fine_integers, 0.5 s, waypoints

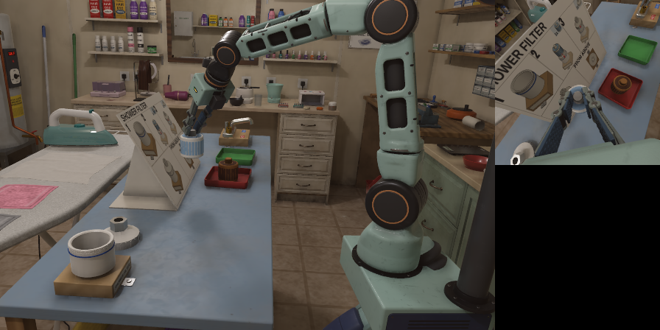R 490 -336 1077, 37 -50 -78, -80 -59 1, 23. Base. Camera 387 727 1329, -5 -95 -32, -100 4 3
49006,-33637,107734,24202,-12191,8431,2317,0,0,0

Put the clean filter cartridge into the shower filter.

55810,-14778,108559,26463,-8676,9147,0,-8,-6,0
